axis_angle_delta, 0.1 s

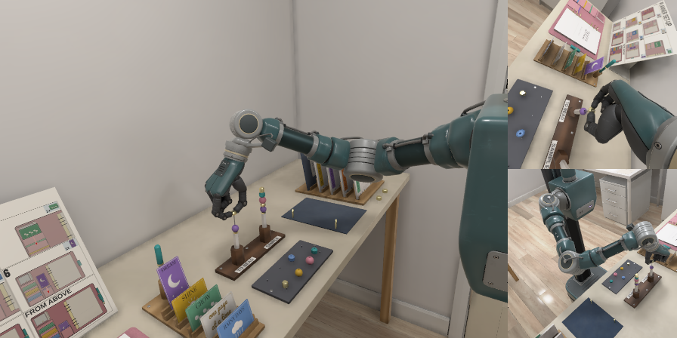R 576 -15 132, -2 -17 -99, 24 96 -17, 2, tips 18 34 107, 19 57 107, 7 45 63, -10 43 56, -22 41 51. Base. Camera 91 488 480, 60 -74 -32, -79 -61 -8

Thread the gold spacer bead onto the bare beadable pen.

position: 0.0 0.0 -1.5; gripper: 0.0; thumb: 0.1 1.1 -0.6; index: 0.2 -1.0 -0.5; middle: 0.0 0.0 0.0; ring: 0.0 0.0 0.0; little: 0.1 -0.1 0.1
base: 0.0 0.0 0.0
